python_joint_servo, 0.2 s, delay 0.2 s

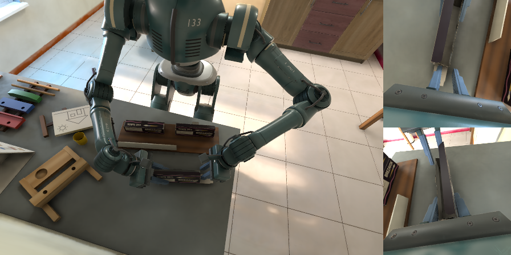R joints 49 7 -48 64 -97 79 -70, 496 70 33, -20 72 -67, 96 27 0, 35. L joints 58 59 -71 106 -94 64 -36, 448 201 34, 10 -42 -90, -97 -23 0, 25. Torso joints 367. Base. Camera 716 186 680, -57 -10 -82, -24 97 6
right.servo_j([0.860, 0.125, -0.834, 1.123, -1.694, 1.374, -1.214])
right.gripper.move(0.035)
left.servo_j([1.007, 1.027, -1.246, 1.844, -1.632, 1.118, -0.625])
left.gripper.move(0.025)
torso.move(0.367)
base.move(0.000, 0.000, 0.000)

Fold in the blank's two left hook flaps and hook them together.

right.servo_j([0.860, 0.124, -0.835, 1.124, -1.695, 1.373, -1.212])
right.gripper.move(0.032)
left.servo_j([1.021, 1.042, -1.244, 1.859, -1.635, 1.142, -0.617])
